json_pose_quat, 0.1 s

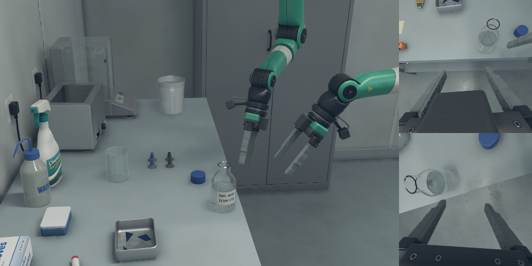R 215 -110 107, 36 15 -92, -78 -50 -39, 80. L 244 66 175, 50 -27 -82, -48 -88 0, 80. Base. Camera 1077 793 718, -56 -73 -39, -80 60 1
{"right": {"position": [0.215, -0.110, 0.107], "rotation": [0.156, -0.856, 0.477, -0.124], "gripper": 0.080}, "left": {"position": [0.244, 0.066, 0.175], "rotation": [0.074, 0.926, -0.234, 0.287], "gripper": 0.080}, "base": [0.000, 0.000, 0.000]}

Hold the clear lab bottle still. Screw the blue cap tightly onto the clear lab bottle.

{"right": {"position": [0.215, -0.109, 0.107], "rotation": [0.157, -0.856, 0.477, -0.123]}, "left": {"position": [0.244, 0.067, 0.175]}, "base": [0.013, -0.053, 0.063]}
